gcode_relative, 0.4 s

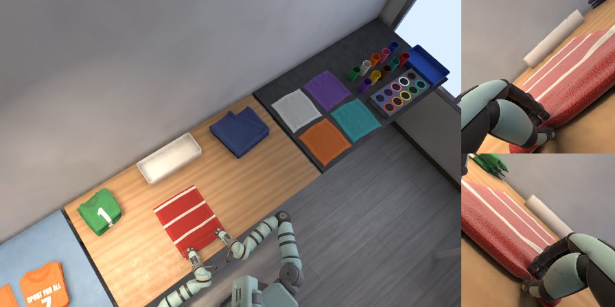R 543 -89 796, 37 10 -92, 93 -2 37, 10, tips 14 28 105, 18 51 105, 3 51 105. L 555 77 798, 36 -12 -93, -93 3 -37, 11, tips 13 -27 105, 18 -50 106, 3 -51 106. Base. Camera 329 121 2662, 28 -28 -92, -62 -79 5

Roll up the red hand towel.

T1 G91 G1 X4.2 Y-0.1 Z0.4 A0.3 B-8.6 C-0.8 S0.0
T1 M100 (thumb) -0.5 -3.0 0.5
T1 M100 (index) 0.1 -7.2 0.3
T1 M100 (middle) -0.1 -4.9 0.1
T2 G91 G1 X3.4 Y0.0 Z0.1 A-0.9 B-9.0 C0.9 S0.0
T2 M100 (thumb) 0.3 -0.1 0.3
T2 M100 (index) 0.1 5.7 -0.6
T2 M100 (middle) -0.1 5.9 -0.5
